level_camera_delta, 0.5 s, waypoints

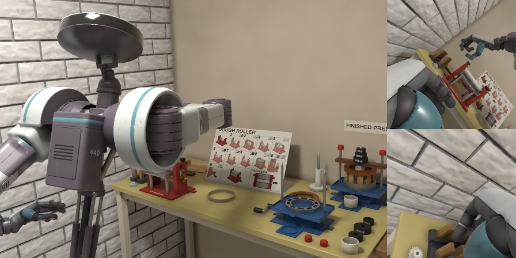R -323 498 1819, 12 99 7, -40 -2 92, 14, tips 24 34 133, 26 82 135, 9 55 93. L -567 593 1374, 100 4 -2, -3 3 -100, 60, tips 21 -18 153, 30 -98 155, 6 -98 154. Base. Camera 675, -1 20 98, 100 5 0

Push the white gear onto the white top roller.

R483622537505494496501t500500500i500500500m500500500 L500500500t500500500i500500500m500500500 B500500500
